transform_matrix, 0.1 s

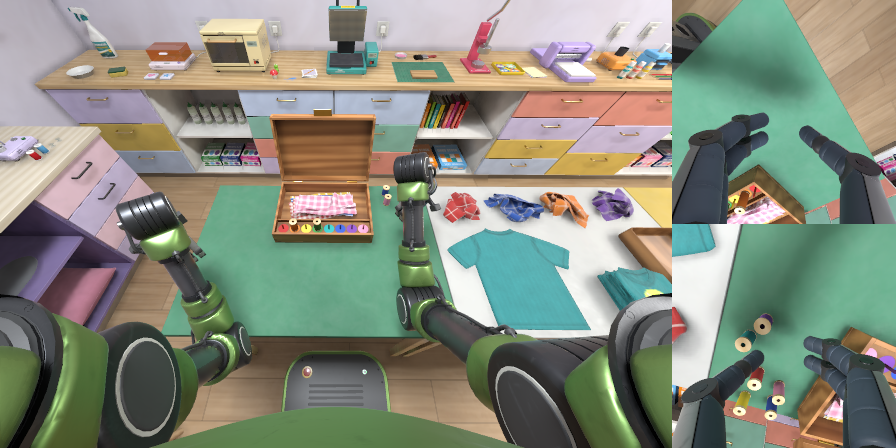R 580 -252 913, 0 1 -100, -46 89 1, 43, tips 0 -31 145, 12 30 147, -12 29 147. L 414 402 962, 0 0 -100, 67 74 0, 33, tips 0 26 145, 12 -25 146, -12 -24 146. Base. Head 0 55. Camera 106 0 1533, 57 0 -82, 0 -100 0
right matrix: -0.888 -0.460 0.000 0.580 -0.460 0.888 0.007 -0.252 -0.003 0.007 -1.000 0.913; gripper: 0.043; thumb: 0.000 -0.031 0.145; index: 0.012 0.030 0.147; middle: -0.012 0.029 0.147
left matrix: -0.742 0.670 0.001 0.414 0.670 0.742 0.000 0.402 -0.001 0.000 -1.000 0.962; gripper: 0.033; thumb: 0.000 0.026 0.145; index: 0.012 -0.025 0.146; middle: -0.012 -0.024 0.146
base: 0.000 0.000 0.000
head: -0.002 0.961

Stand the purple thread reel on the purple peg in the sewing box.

right matrix: -0.921 -0.389 -0.001 0.581 -0.389 0.921 -0.002 -0.286 0.002 -0.001 -1.000 0.894; thumb: 0.000 -0.030 0.145
left matrix: -0.742 0.670 0.000 0.414 0.670 0.742 0.000 0.402 0.000 0.000 -1.000 0.962
head: -0.002 0.960
